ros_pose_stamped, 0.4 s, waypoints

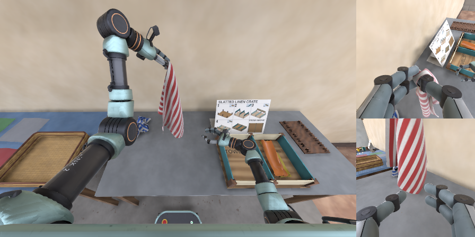R 561 -177 230, 56 79 -25, 82 -57 0, 30, tips 0 -24 146, 12 23 147, -12 23 146. L 685 55 620, 51 -57 -64, -84 -50 -22, 0, tips 0 5 145, 12 -2 147, -12 0 146. Base. Head 0 48. Camera 131 -1 852, 67 0 -74, 0 -100 0
right_pose: {position: {x: 0.5608, y: -0.1772, z: 0.2301}, orientation: {x: -0.702, y: -0.366, z: -0.543, w: 0.281}}
right_gripper: {position: 0.0301}
right_thumb: {thumb_x: 0.0000, thumb_y: -0.0241, thumb_z: 0.1457}
right_index: {index_x: 0.0115, index_y: 0.0228, index_z: 0.1469}
right_middle: {middle_x: -0.0115, middle_y: 0.0234, middle_z: 0.1462}
left_pose: {position: {x: 0.6853, y: 0.0547, z: 0.6204}, orientation: {x: 0.765, y: -0.487, z: 0.405, w: 0.117}}
left_gripper: {position: 0.0000}
left_thumb: {thumb_x: 0.0000, thumb_y: 0.0053, thumb_z: 0.1453}
left_index: {index_x: 0.0115, index_y: -0.0025, index_z: 0.1467}
left_middle: {middle_x: -0.0115, middle_y: 0.0000, middle_z: 0.1462}
base: {forward: 0.0000, left: 0.0000, turn_left: 0.000}
head: {pan: -0.001, tilt: 0.838}

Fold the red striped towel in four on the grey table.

right_thumb: {thumb_x: 0.0000, thumb_y: -0.0240, thumb_z: 0.1457}
right_index: {index_x: 0.0115, index_y: 0.0233, index_z: 0.1470}
right_middle: {middle_x: -0.0115, middle_y: 0.0237, middle_z: 0.1468}
left_pose: {position: {x: 0.6863, y: 0.0515, z: 0.6211}, orientation: {x: 0.816, y: -0.397, z: 0.388, w: 0.161}}
left_gripper: {position: 0.0005}
left_thumb: {thumb_x: 0.0000, thumb_y: -0.0238, thumb_z: 0.1255}
left_index: {index_x: 0.0115, index_y: 0.0212, index_z: 0.1323}
left_middle: {middle_x: -0.0115, middle_y: 0.0224, middle_z: 0.1320}
base: {forward: 0.0001, left: 0.0000, turn_left: 0.000}
